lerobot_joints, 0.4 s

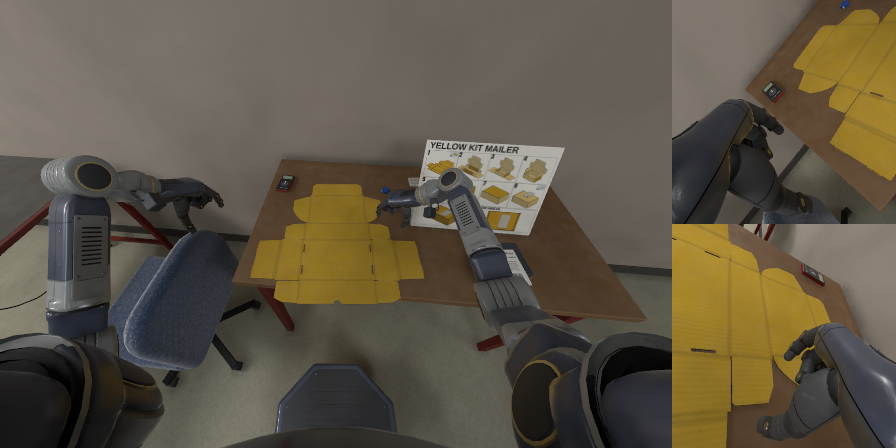R joints 31 49 -41 55 68 -76 -61, 599 -186 72, 0 11 -99, 48 87 9, 49, tips 15 2 124, 15 88 124, 6 44 75, -10 40 66, -21 39 60. L joints 66 52 -47 97 64 -93 -20, 486 333 226, 1 -4 -100, -89 46 -2, 55, tips 15 1 125, 15 -93 126, 6 -43 74, -10 -40 66, -21 -39 60. Torso joints 611. Base. Head 0 52. Camera 110 0 665, 62 0 -78, 0 -100 0
{"right_j1.pos": 31.2, "right_j2.pos": 49.2, "right_j3.pos": -41.3, "right_j4.pos": 55.1, "right_j5.pos": 68.3, "right_j6.pos": -76.3, "right_j7.pos": -61.4, "right_grip.pos": 51, "right_thumb_x.pos": 15.3, "right_thumb_y.pos": 2.1, "right_thumb_z.pos": 124.2, "right_index_x.pos": 15.4, "right_index_y.pos": 88.3, "right_index_z.pos": 123.8, "right_middle_x.pos": 6.3, "right_middle_y.pos": 43.5, "right_middle_z.pos": 74.7, "right_ring_x.pos": -9.8, "right_ring_y.pos": 40.2, "right_ring_z.pos": 66.4, "right_little_x.pos": -21.0, "right_little_y.pos": 38.7, "right_little_z.pos": 59.8, "left_j1.pos": 65.9, "left_j2.pos": 51.9, "left_j3.pos": -46.7, "left_j4.pos": 97.5, "left_j5.pos": 64.5, "left_j6.pos": -93.0, "left_j7.pos": -19.7, "left_grip.pos": 57, "left_thumb_x.pos": 15.2, "left_thumb_y.pos": 1.4, "left_thumb_z.pos": 124.9, "left_index_x.pos": 15.3, "left_index_y.pos": -93.0, "left_index_z.pos": 125.8, "left_middle_x.pos": 6.3, "left_middle_y.pos": -43.3, "left_middle_z.pos": 74.2, "left_ring_x.pos": -9.7, "left_ring_y.pos": -40.5, "left_ring_z.pos": 65.9, "left_little_x.pos": -21.3, "left_little_y.pos": -39.1, "left_little_z.pos": 59.8, "t1.pos": 610.5, "forward.pos": 0.0, "left.pos": 0.0, "turn_left.pos": 0.0, "pan.pos": -0.1, "tilt.pos": 51.5}

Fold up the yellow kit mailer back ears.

{"right_j1.pos": 29.2, "right_j2.pos": 50.7, "right_j3.pos": -40.9, "right_j4.pos": 48.7, "right_j5.pos": 71.1, "right_j6.pos": -77.3, "right_j7.pos": -70.6, "right_grip.pos": 32, "right_thumb_x.pos": 16.5, "right_thumb_y.pos": 17.5, "right_thumb_z.pos": 106.0, "right_index_x.pos": 15.5, "right_index_y.pos": 79.7, "right_index_z.pos": 108.8, "right_middle_x.pos": 6.3, "right_middle_y.pos": 42.9, "right_middle_z.pos": 74.1, "right_ring_x.pos": -9.9, "right_ring_y.pos": 40.0, "right_ring_z.pos": 66.8, "right_little_x.pos": -20.7, "right_little_y.pos": 38.7, "right_little_z.pos": 59.8, "left_j1.pos": 56.6, "left_j2.pos": 48.1, "left_j3.pos": -50.5, "left_j4.pos": 86.3, "left_j5.pos": 65.9, "left_j6.pos": -84.3, "left_j7.pos": -35.6, "left_grip.pos": 48, "left_thumb_x.pos": 15.3, "left_thumb_y.pos": -4.6, "left_thumb_z.pos": 123.6, "left_index_x.pos": 15.4, "left_index_y.pos": -85.8, "left_index_z.pos": 119.5, "left_middle_x.pos": 6.3, "left_middle_y.pos": -43.2, "left_middle_z.pos": 74.4, "left_ring_x.pos": -9.8, "left_ring_y.pos": -40.7, "left_ring_z.pos": 66.0, "left_little_x.pos": -21.0, "left_little_y.pos": -39.7, "left_little_z.pos": 59.6, "t1.pos": 610.5, "forward.pos": 0.0, "left.pos": 0.1, "turn_left.pos": 0.0, "pan.pos": 0.0, "tilt.pos": 51.5}
